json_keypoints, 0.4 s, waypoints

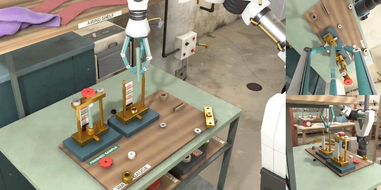R 563 103 255, -2 -1 -100, -50 87 0, 11, tips 0 -13 199, 10 6 199, -10 5 199. Base. Camera -220 871 889, 58 -59 -56, -70 -71 2
{"arm": {"points": [565.4, 104.9, 375.2, 570.8, 89.9, 255.3, 555.1, 117.1, 255.3], "thumb": [0.0, -12.8, 198.7], "index": [10.4, 5.9, 198.8], "middle": [-10.2, 5.5, 199.1]}, "base": [0.0, 0.0, 0.000]}

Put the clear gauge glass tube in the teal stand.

{"arm": {"points": [578.5, 113.3, 281.9, 580.9, 103.3, 162.0, 570.9, 120.6, 162.0], "thumb": [0.0, -5.9, 196.7], "index": [1.8, 0.7, 195.2], "middle": [-1.1, 0.5, 195.4]}}
